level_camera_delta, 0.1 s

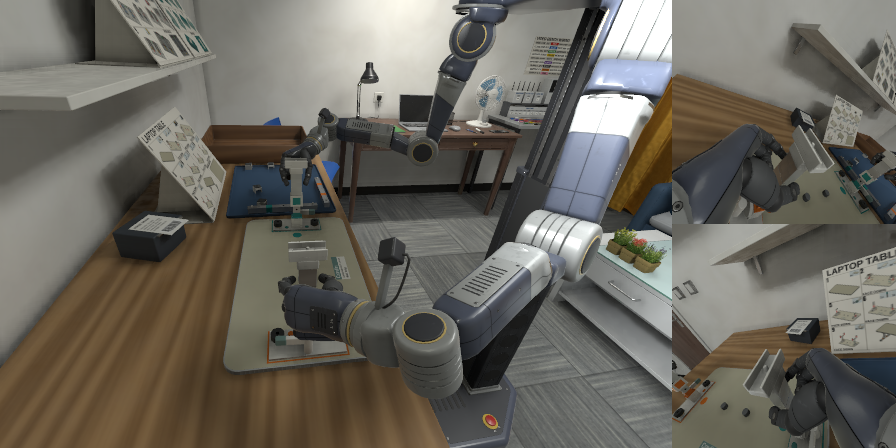R -93 338 801, 14 59 -80, -98 0 -17, 23, tips 15 21 124, 15 73 126, 7 44 65, -10 42 57, -22 41 52. L -29 339 388, -14 37 92, 99 -1 15, 22, tips 15 -21 124, 16 -72 125, 7 -44 65, -10 -42 58, -22 -41 53. Base. Camera 1298, 3 51 86, 100 -5 0

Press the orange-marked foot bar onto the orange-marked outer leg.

R500500500500500500502t500498500i500501500m500499506r500499504l500499504 L500500500500500500501t500502500i500500500m499500507r500502506l501501504 B500500500
